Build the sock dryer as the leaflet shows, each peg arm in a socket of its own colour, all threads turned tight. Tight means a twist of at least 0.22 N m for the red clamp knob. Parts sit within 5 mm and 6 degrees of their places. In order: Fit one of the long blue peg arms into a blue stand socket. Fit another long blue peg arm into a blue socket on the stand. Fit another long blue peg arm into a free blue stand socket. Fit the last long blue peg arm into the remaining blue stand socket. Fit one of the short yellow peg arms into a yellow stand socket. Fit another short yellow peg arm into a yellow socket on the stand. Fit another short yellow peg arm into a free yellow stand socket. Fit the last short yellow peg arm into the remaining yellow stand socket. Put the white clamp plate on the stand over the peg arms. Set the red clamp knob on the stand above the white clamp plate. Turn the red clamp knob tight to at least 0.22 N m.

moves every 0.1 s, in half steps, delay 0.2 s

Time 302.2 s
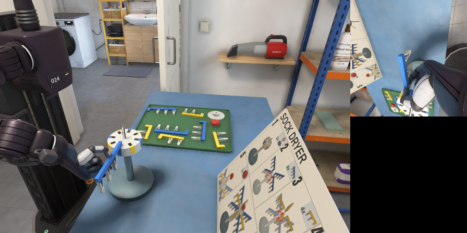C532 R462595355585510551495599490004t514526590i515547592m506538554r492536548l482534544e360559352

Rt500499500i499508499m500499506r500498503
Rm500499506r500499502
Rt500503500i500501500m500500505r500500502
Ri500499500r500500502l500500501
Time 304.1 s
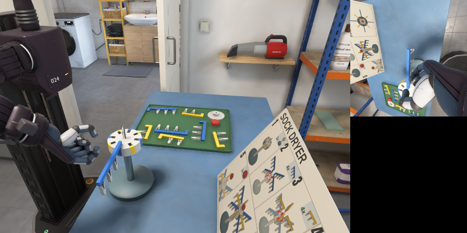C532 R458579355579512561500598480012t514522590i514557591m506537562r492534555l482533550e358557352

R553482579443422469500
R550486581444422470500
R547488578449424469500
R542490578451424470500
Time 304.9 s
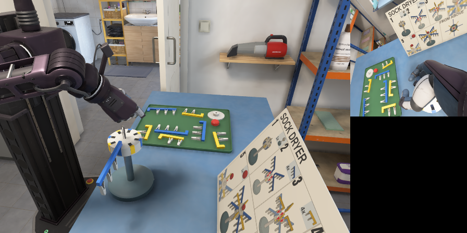C532 R474573385508553584574554459012t514522590i514557591m506537562r492534555l482533550e386550356

R534524584458420461500
R532540585460418460500
R531554587462418461500
R530572591463416459500
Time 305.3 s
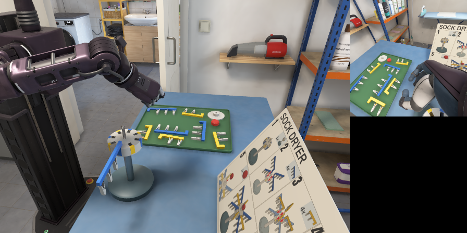C532 R481576401484578560597523496012t514522590i514557591m506537562r492534555l482533550e400549362

R529586589463418457500e555542538
R527596588468420456500e553548540
R524602585471424457500e546550542
R521606580473426458500
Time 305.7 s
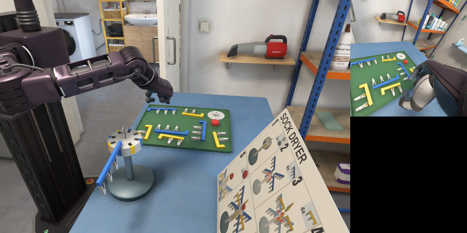C532 R487590417483595527588502548012t514522590i514557591m506537562r492534555l482533550e413556370

R520606577475430459500
R517604572479436460500
R514598567482442465500
R511578552486454470500
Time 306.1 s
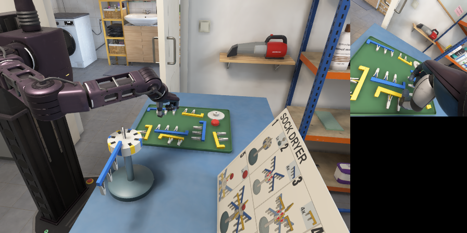C532 R493611432503600505551494586012t514522590i514557591m506537562r492534555l482533550e422568379

R507556538490468478500
R504532522493482487500
hold
hold
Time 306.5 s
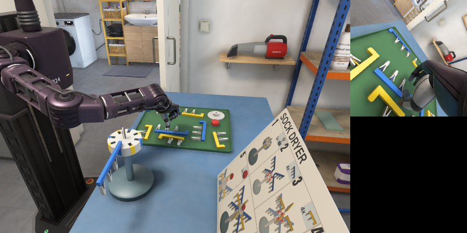C532 R496628443523597499519496598012t514522590i514557591m506537562r492534555l482533550e426579388

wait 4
R497498501
hold
hold
hold
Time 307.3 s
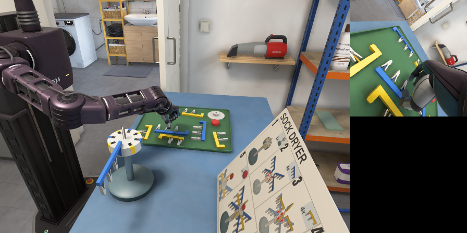C532 R496630444525597499516497599012t514522590i514557591m506537562r492534555l482533550e427580389

R493506508491502501500e504484501
R486516517482504503500
R482528524474506504500
R480536525471506506500
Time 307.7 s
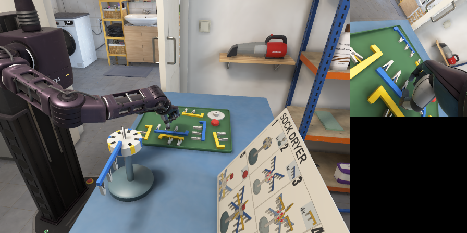C532 R495630444525597495517500599012t514522590i514557591m506537562r492534555l482533550e427579389

R486534517478504504500
R493526510489502503500
R497514503
hold
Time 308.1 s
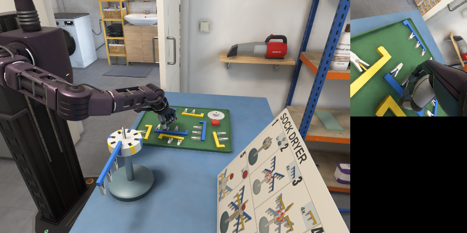C532 R492637447522595479520517597012t514522590i514556591m506537562r492534555l482533550e430576393

Ri499503503
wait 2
R499508502i499504504
R502506513i499505504
R506506527
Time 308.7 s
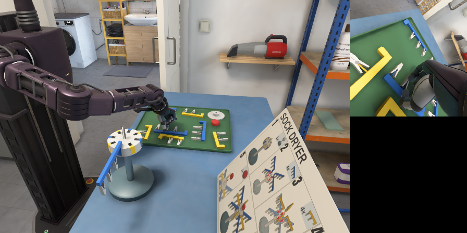C532 R492637448521595479520517596011t514522590i515555590m506537562r492534555l482533550e430576394

R508506536i499507504
R508506536i499508504
R504506522
R501506511i498509504
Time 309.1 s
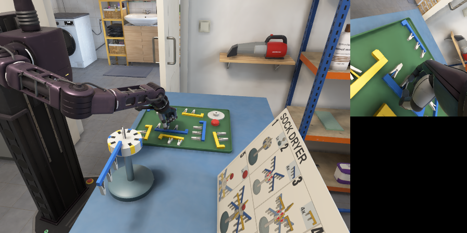C532 R493637451521595479520517596011t514522590i515554590m506537562r492534555l482533550e432576397

hold
Ri499508503
R499508502i499507503
hold
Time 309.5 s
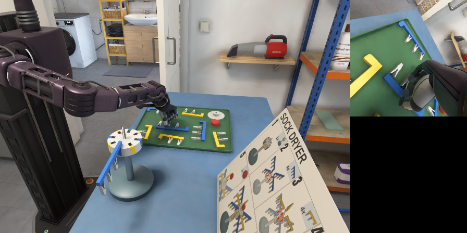C532 R493637454521595479520517596012t514522590i514557592m506537562r492534555l482533550e433576399

R499506502
R500496500i499505503
R503490499503500499500
R510492488514500496500i499503502
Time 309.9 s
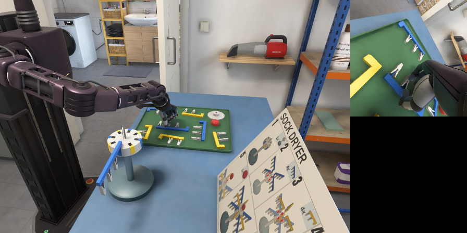C532 R493636454521595479520517596013t514522590i514558592m506537562r492534555l482533550e433576399

R517502480523500493500i500498499
R520514475528500492500i501495497
R517524480523500493500i501495497
R510528488514500496500
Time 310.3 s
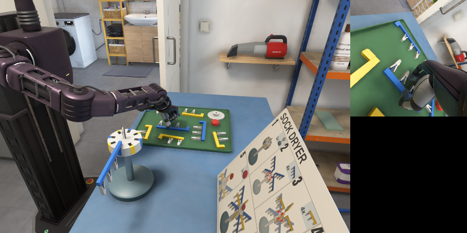C532 R496636452524596489521506598015t514522590i513561594m506537562r492534555l482533550e431579396

R503524497
Rt500499500
R497514501t500501500i500497499
Rt501504499i501494498m500500498r500500498l500500498
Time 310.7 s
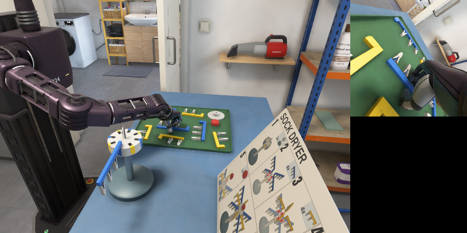C532 R498640450527596498521496598012t514522590i514557591m506537562r492534555l482533550e428585395

R497512501t501507499i501492498m500500497
Rt501507499r500500497l501500498
R499508504t502506500i501495500m500500497l501500498
Rt501505500i500496500m500500497r500500498
